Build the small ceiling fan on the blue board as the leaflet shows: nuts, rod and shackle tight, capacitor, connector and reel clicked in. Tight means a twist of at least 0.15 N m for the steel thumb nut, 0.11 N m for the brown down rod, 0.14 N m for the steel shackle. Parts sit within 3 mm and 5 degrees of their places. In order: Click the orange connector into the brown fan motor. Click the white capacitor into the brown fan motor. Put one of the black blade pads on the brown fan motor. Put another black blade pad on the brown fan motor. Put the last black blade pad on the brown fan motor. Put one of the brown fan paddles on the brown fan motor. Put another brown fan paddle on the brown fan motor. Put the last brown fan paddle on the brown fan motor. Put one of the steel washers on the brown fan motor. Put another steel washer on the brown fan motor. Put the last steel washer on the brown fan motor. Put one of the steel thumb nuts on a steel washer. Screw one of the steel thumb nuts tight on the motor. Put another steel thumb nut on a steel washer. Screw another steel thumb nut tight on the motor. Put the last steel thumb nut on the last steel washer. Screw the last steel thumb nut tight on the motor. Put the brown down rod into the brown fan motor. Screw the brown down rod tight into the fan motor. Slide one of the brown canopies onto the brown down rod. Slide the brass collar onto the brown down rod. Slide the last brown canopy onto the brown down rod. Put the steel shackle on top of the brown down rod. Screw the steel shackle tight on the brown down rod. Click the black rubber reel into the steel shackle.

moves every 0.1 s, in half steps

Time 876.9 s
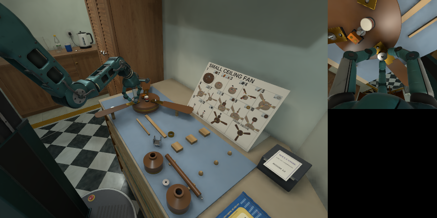C536 R456620442500600501442501418032t500475652i521512652m479512652e420567366

R498500500500502500500t500505500i497498500m504498500
R498500500500504500500
R500500500498504500500t500505500i497498500m504498500
R502500500498506500500t500505500i497498500m504498500
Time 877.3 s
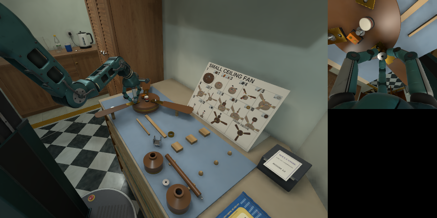C536 R456620442500600500440500420024t500480652i518510652m482510652e420567367

R500500500500510500500i497498500m504498500
R500500498500518500500t500501500i498499500m501499500
R500502498500550500500t500508496i489494494m511494494
R500504500500586500500t500516491i480489488m520488487
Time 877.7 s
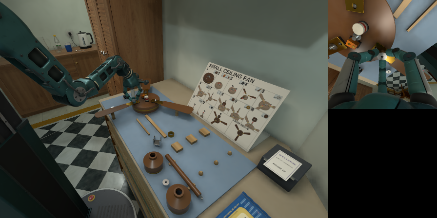C536 R456620441500600500426500433020t500482653i516509652m484509652e420567368

R500502500500604500500t500517491i481489488m521488487
R500500500500606500500t500519490i480488488m522487486
R500500502500606500500t500521489i478487486m524486484
R500500502500606500500t500521488i478487485m524485483
